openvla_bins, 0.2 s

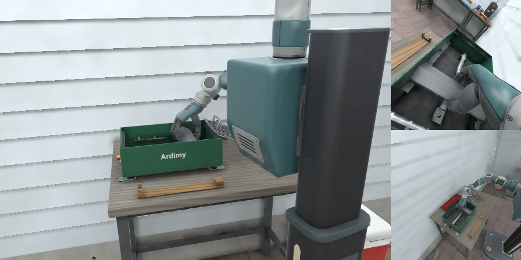R -29 33 1174, 5 97 25, -97 10 -22, 51, tips 15 12 124, 21 78 126, 4 78 125, -13 78 121, -27 76 109. Base. Camera 1284, -3 -95 -32

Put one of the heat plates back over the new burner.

128 132 129 128 128 128 95 128 128 128 128 128 128 128 128 128 128 128 128 128 128 128 128 128 128
